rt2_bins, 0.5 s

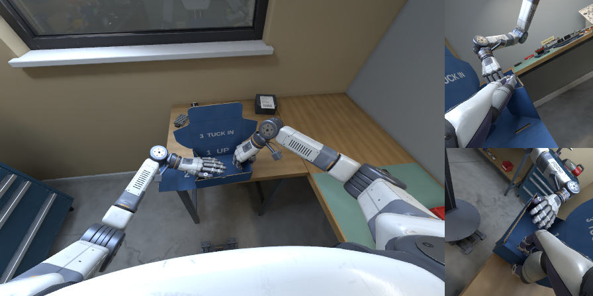R 481 -157 893, 2 -14 -99, -10 98 -14, 15, tips 16 33 123, 20 63 124, 4 63 123, -13 62 121, -28 65 109. L 446 27 867, -25 -44 -86, 3 89 -46, 28, tips 49 -106 74, 27 -144 96, 5 -154 102, -18 -144 98, -40 -123 85. Base. Head -7 52. Camera 121 -10 1502, 61 -7 -79, -12 -99 0

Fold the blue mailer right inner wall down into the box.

0 128 126 128 145 131 127 255 128 129 128 128 127 128 128 126 128 128 126 128 128 126 128 128 128 128 128 128 128 174 129 128 129 128 128 128 128 128 128 128 128 128 128 128 128 128 128 128 128 128
